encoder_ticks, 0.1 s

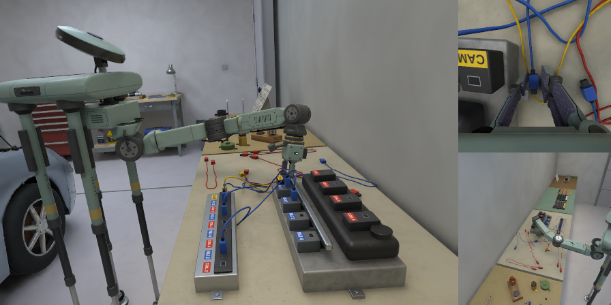R joints -24 96 80 49 79 104 132, 866 -53 26, -14 -17 -98, -34 93 -11, 25. Torso joints 591. Base. Camera 976 -1020 447, -29 91 -29, 96 28 -8
1778,3144,2959,2611,2948,3233,3546,25,591,0,0,2048

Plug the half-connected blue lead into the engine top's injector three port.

1714,3149,2962,2764,2985,3163,3458,25,591,0,0,2048
